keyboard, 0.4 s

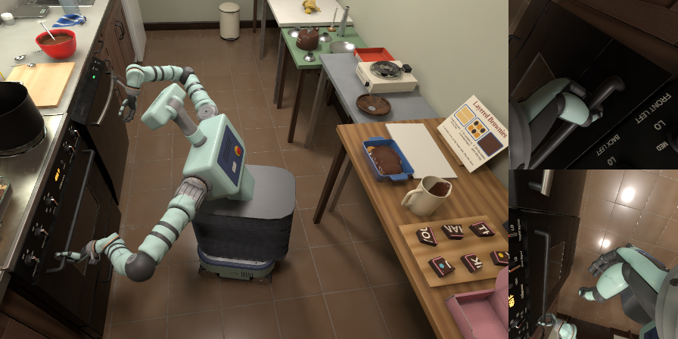R -569 938 1127, -38 34 -86, 14 94 31, 32, tips 13 17 104, 18 61 105, 3 62 106. L -697 1126 528, -91 -40 -13, 40 -92 7, 0, tips 12 -34 103, 18 -40 103, 4 -38 102. Base. Camera 1858, 3 75 66, 100 -4 0

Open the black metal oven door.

R> a1 L> d14 f4 w2 j1 thumb -1 7 2 index 0 -4 2 middle 0 -2 1
